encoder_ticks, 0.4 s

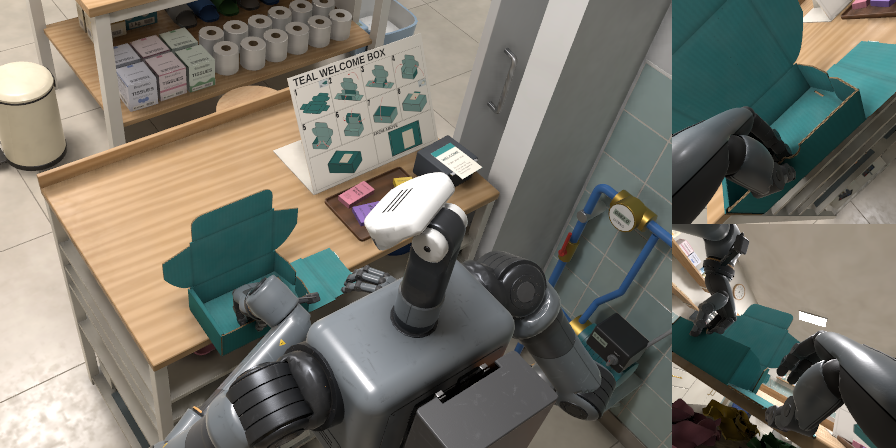R joints -39 30 -18 107 -11 43 29, 376 -196 34, 71 52 -46, 43 19 88, 40, tips 17 19 124, 26 75 125, 6 75 125, -15 75 121. L joints 15 33 -59 130 1 -89 62, 411 27 59, -6 0 -100, -99 15 6, 0, tips 17 -39 122, 24 -53 125, 6 -51 124, -13 -48 121. Torso joints 745. Base. Camera -357 536 1357, 51 -45 -73, -57 -81 10
1604,2389,1841,3260,1925,2534,2376,40,17,19,124,26,75,125,6,75,125,-15,75,121,2224,2428,1375,3523,2061,1036,2752,0,17,-39,122,24,-53,125,6,-51,124,-13,-48,121,745,0,0,2048

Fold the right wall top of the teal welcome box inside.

1603,2300,1837,3249,1926,2534,2308,55,17,11,124,27,82,125,6,82,125,-16,82,121,2225,2427,1376,3522,2063,1035,2751,0,22,-74,102,22,-28,111,6,-46,121,-13,-42,118,745,0,0,2048
